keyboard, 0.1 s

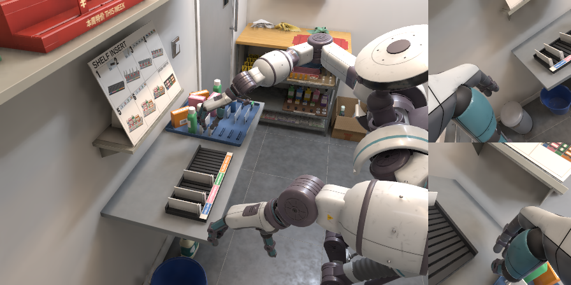R -26 856 1252, -21 98 -3, -97 -22 -14, 12, tips 21 42 153, 30 74 154, 6 74 155. L 75 711 511, 0 100 0, 95 0 -33, 119, tips 22 14 152, 30 -130 154, 6 -130 154. Base. Camera 972, 0 61 80, 100 0 0

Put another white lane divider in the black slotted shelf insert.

R> d3 w16 e4
